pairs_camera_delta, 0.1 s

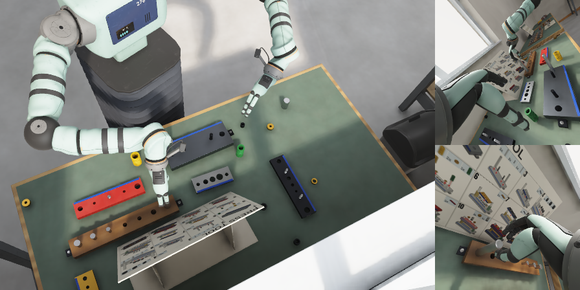R -163 148 1123, -4 45 89, 6 89 -45, 34, tips 12 16 104, 20 63 105, 6 62 105. L 108 -133 1214, -32 63 71, 40 -59 70, 81, tips 13 10 103, 18 -89 104, 3 -90 105. Base. Camera 1229, 4 -45 -89

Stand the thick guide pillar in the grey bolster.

R: position x=-1 y=+11 z=+21 rotation rx=-0.1 ry=+0.0 rz=+0.0 grip=+1 thumb thumb_x=+0 thumb_y=+0 thumb_z=+0 index index_x=+0 index_y=+0 index_z=+0 middle middle_x=+0 middle_y=+0 middle_z=+0 | L: position x=+0 y=+0 z=+0
